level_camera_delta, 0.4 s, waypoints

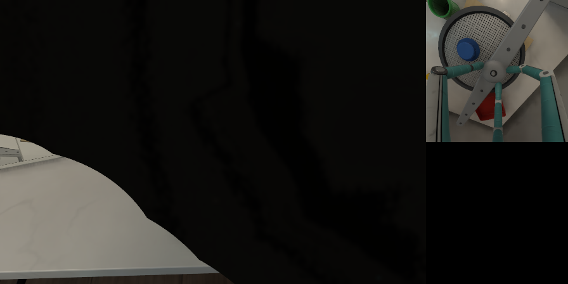R 28 410 481, 0 100 0, -4 0 100, 46, tips 0 -37 199, 20 17 197, -20 16 197. Base. Camera 560, 1 75 66, 100 -1 0

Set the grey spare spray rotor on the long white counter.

R524447491500489500485t500526495i491480496m510482496 B500500500
